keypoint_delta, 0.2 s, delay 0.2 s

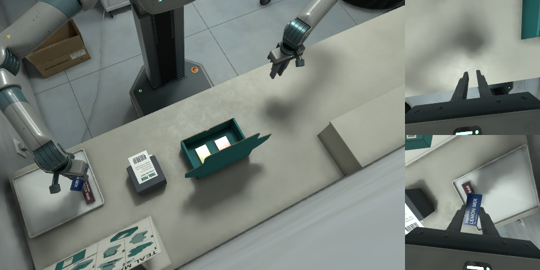R -405 1132 267, -1 100 0, -99 -1 12, 41. L 358 1088 706, 0 100 0, -90 0 -44, 24. Base. Camera 2084, 4 93 36, 100 -5 0

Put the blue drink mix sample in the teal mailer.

R640489527491500514511501488 L500500501500500499500500499 B500500500
